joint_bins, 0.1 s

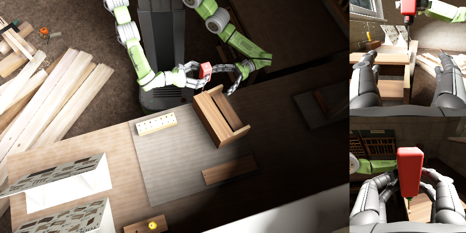R joints -20 -2 50 57 111 -102 47, 453 197 1156, -20 97 -16, 98 20 1, 35, tips 18 -22 144, 18 28 147, -18 28 147, -18 -22 144. L joints 56 -10 51 34 154 -165 56, 409 299 1011, 44 -90 -3, -90 -44 0, 126, tips 18 74 147, 18 -74 147, -18 -74 147, -18 74 147. Torso joints 822. Base. Camera 1091 74 2208, -38 -1 -92, 2 100 -2

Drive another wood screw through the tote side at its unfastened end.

128 128 127 127 128 128 127 40 128 128 128 128 128 128 128 128 128 128 128 128 128 128 128 128 128 128 128 255 128 128 128 128 128 128 128 128 128 128 128 128 128 128 128 128
